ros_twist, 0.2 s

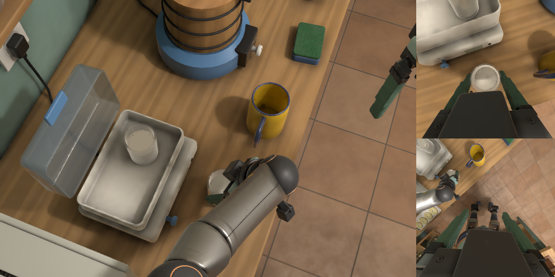R 410 13 408, 0 0 -100, 0 -100 0, 80. L 502 237 54, 37 23 -90, 52 -86 -1, 63. Camera 218 396 1001, 38 -17 -91, -40 -92 0

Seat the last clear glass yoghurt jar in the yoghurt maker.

right_twist: {linear: {x: 0.000, y: 0.000, z: 0.000}, angular: {x: 0.00, y: 0.00, z: 0.00}}
right_gripper: {position: 0.080}
left_twist: {linear: {x: -0.013, y: 0.010, z: 0.132}, angular: {x: -0.01, y: -0.01, z: 0.02}}
left_gripper: {position: 0.053}
